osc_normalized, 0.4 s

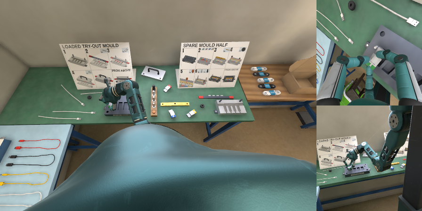R 520 197 76, 10 45 -89, -19 -86 -46, 28, tips 0 -8 145, 25 14 152, -26 15 152. Base. Camera 93 -15 746, 45 -11 -89, -24 -97 0

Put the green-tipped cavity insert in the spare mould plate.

[0.001, 0.003, -0.032, 0.001, 0.003, 0.002, 0.83, 0.000, 0.000, 0.000, -0.012, -0.003, -0.009, 0.006, 0.000, -0.003, 0.000, 0.000, 0.000]
